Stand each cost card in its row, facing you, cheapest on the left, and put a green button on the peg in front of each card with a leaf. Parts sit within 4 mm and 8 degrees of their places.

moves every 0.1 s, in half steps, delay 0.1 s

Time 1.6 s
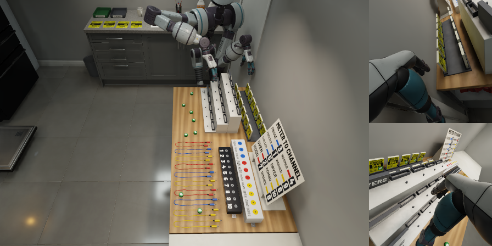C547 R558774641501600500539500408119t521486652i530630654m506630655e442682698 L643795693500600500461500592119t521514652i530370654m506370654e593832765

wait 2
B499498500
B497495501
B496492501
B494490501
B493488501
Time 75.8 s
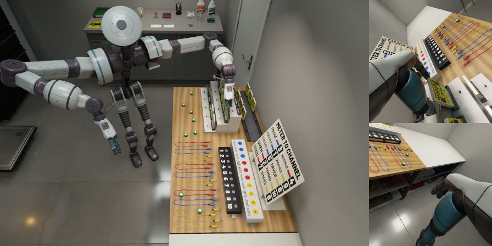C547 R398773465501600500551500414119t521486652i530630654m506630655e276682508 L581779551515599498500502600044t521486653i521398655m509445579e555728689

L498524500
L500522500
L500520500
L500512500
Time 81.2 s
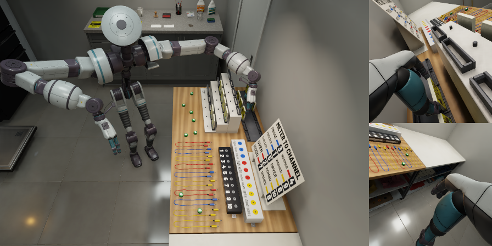C547 R398773465501600500551500414119t521486652i530630654m506630655e276682508 L624808577487599498496502600044t521486653i521398655m509446584e557734684

Lm500500496
L500484500
L500456500
L500424500m500499498
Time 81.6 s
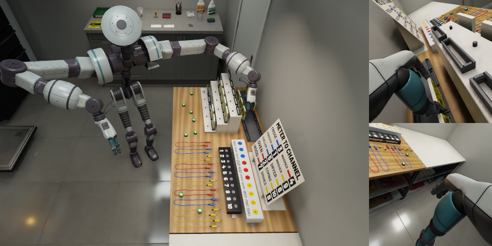C547 R398774465501600500551500414119t521486652i530630654m506630655e276682508 L624806577487599498496502600044t521486653i521398655m509446580e556734684

L498400500
L496390501
L496386499
L490390500
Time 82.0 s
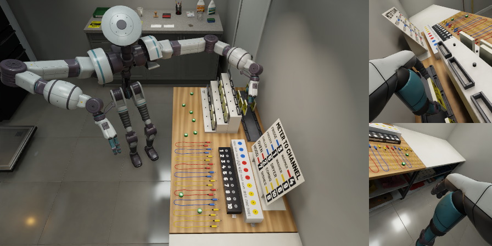C547 R398773465501600500551500414119t521486652i530630654m506630655e276682508 L623787577487599497496502600045t521486653i521398655m509445579e556730686

L480392499
L462398500
L445406500500502502500
L431420499500504502500
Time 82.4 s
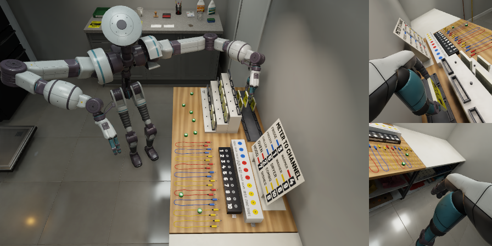C547 R398774465501600500551500414119t521486652i530630654m506630655e276682508 L618766577487599498496502600045t521486653i521398655m509445579e555726690

L425438498500506500500
L433468498
L453500497
L478518499
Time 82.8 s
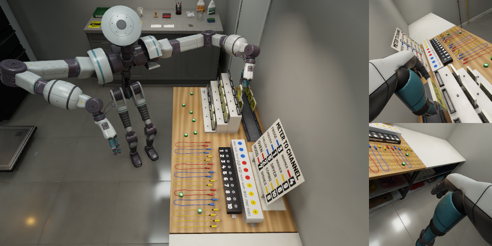C547 R398774465501600500551500414119t521486652i530630654m506630655e276682508 L603756577488599498498502600045t521486653i521398655m509445579e552723696

hold
L500506500500502502500
hold
hold
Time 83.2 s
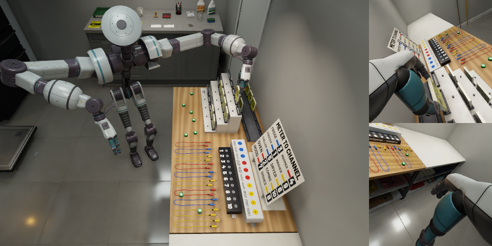C547 R398773465501600500551500414119t521486652i530630654m506630655e276682508 L602758577487599498499502600045t521486653i521398655m509445579e552723696

L498504498498500502500
L500512498
L502522500
L502524500
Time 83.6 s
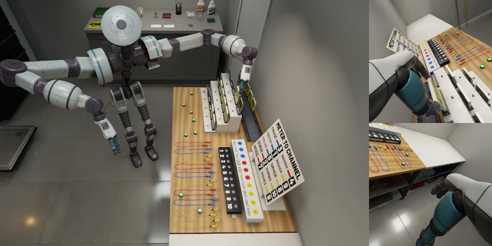C547 R398773465501600500551500414119t521486652i530630654m506630655e276682508 L602759577486599498499502600045t521486653i521398655m509445579e551723696

L500524500
L498520500
hold
hold
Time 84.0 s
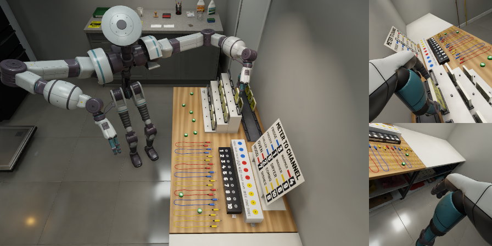C547 R398774465501600500551500414119t521486652i530630654m506630655e276682508 L602764577486599498499502600045t521486653i521398655m509445579e551723697

L500500500
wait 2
L500502500t501490500i501510500
Lt500501500i500501500
Li500499500
hold
L500500500t500501500i500499500
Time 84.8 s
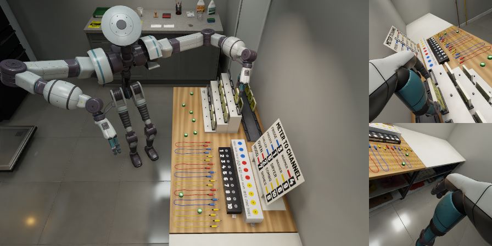C547 R398774465501600500551500414119t521486652i530630654m506630655e276682508 L602764577486599498499502600048t521488653i521396655m509445579e551723697

L500492500
L500472502t500503500i500498500
L503454504i500498500
L512456514t500502500m500500502
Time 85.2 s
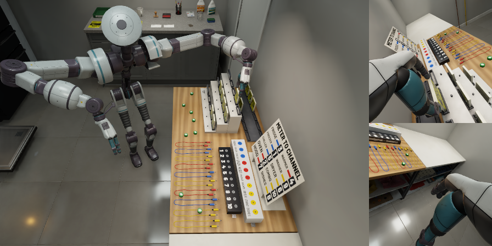C547 R398773465501600500551500414119t521486652i530630654m506630655e276682508 L603758577486599497499503600051t521491653i521394655m509445579e551723697

L525478531m500501507
L542510550500498500500t500499500m500502509
L553538565m500501509e488496524
L558560572500496500500m500500507e488498524
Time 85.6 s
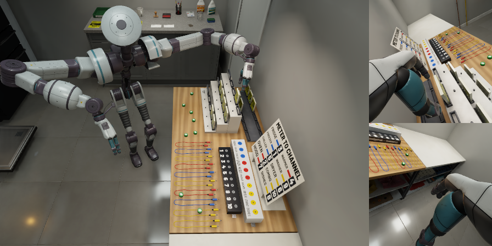C547 R398774465501600500551499414119t521486652i530630654m506630655e276682508 L610760586486599497498503600050t521491653i521394655m509446587e550722699

L555570568m500499505e491500520
L548574559502496500500e492500515
L540582548
L530590536502498498500m500500501
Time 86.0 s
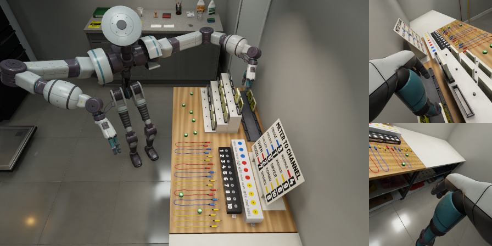C547 R398773465501600500551499414119t521486652i530630654m506630655e276682508 L620774598486599497496502600050t521490653i521394655m509446592e549722702

L522590527
L513590516
L507588509
L503584504
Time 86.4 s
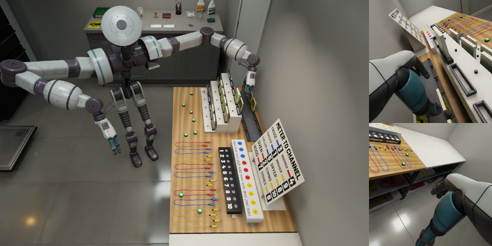C547 R398773465501600500551499414119t521486652i530630654m506630655e276682508 L623793602487599497496502600050t521490653i521394655m509446593e549723701

L500572500
L500546500
L500518500
hold
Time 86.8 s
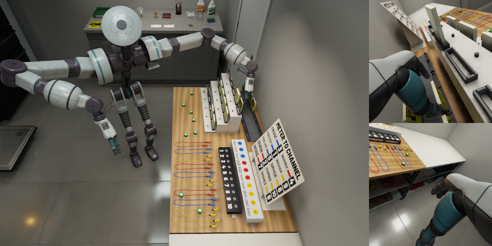C547 R398773465501600500551500414119t521486652i530630654m506630655e276682508 L623803602487599498496502600050t521490653i521394655m509446593e550725700

hold
hold
L498516498
L496530499500498500500
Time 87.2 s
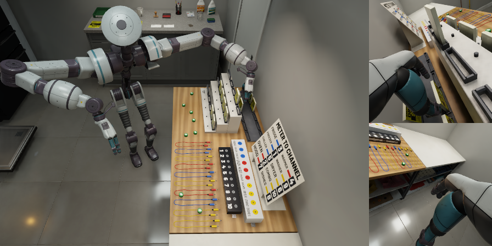C547 R398773465501600500551499414119t521486652i530630654m506630655e276682508 L623804602487599498496502600050t521490653i521394655m509446593e550725700

L496532499
L498520500
hold
hold
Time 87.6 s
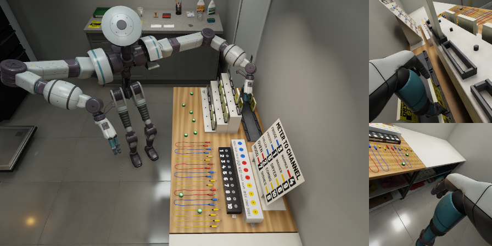C547 R398773465501600500551500414119t521486652i530630654m506630655e276682508 L622808602487599497495502600050t521490653i521394655m509446593e550725699

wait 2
Lt500498500i500501500
Lt500495500i500504500
hold
Lt500495500i500505500
Lt500497500i500503500
Lt501490500i502510500m500500497
Lt501482499i502517499m500501496
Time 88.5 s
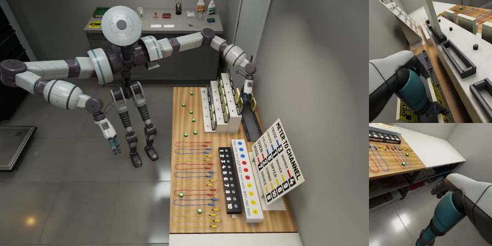C547 R398773465501600500551500414119t521486652i530630654m506630655e276682508 L622808602487599497495502600046t521487653i521397655m509446592e550725699

Lt501480498i502519498
Lt501480498i502519498m500500496
Lt501480498i502519498m500500496
Lm500500496
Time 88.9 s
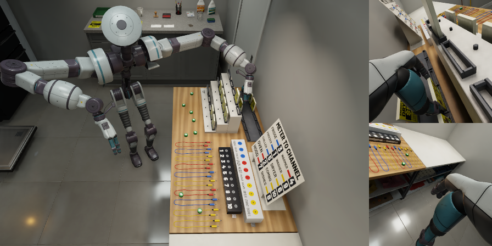C547 R398773465501600500551500414119t521486652i530630654m506630655e276682508 L622808602487599497495502600044t521486653i522398655m509446587e550725699

Lm500500496
hold
Lm500500496
L500496500
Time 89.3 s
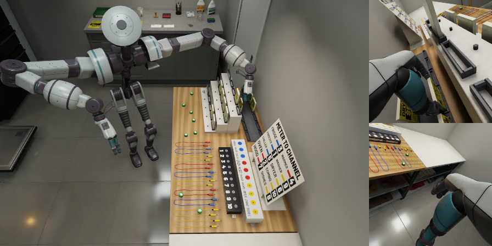C547 R398773465501600500551500414119t521486652i530630654m506630655e276682508 L622808602487599498495502600044t521486653i522398655m509446583e550725699

L500470500m500499497
L500438500
L500406500
L498392500t502480498m500499499
